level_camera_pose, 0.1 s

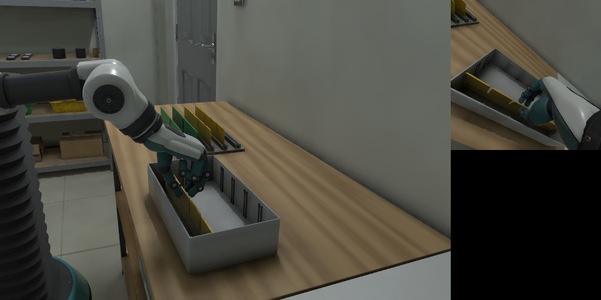R -67 305 599, 6 100 1, 93 -6 35, 7, tips 15 35 124, 25 57 125, 7 58 125, -10 43 56, -22 41 51. Base. Camera 375, 1 35 94, 100 -2 0
R483576400506600501593494535007t500500500i500500500m500500500r500500500l500500500 B500500500

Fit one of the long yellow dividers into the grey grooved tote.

R483569404505600502593495535015t500497500i499505500m500504500r500498505l500498505
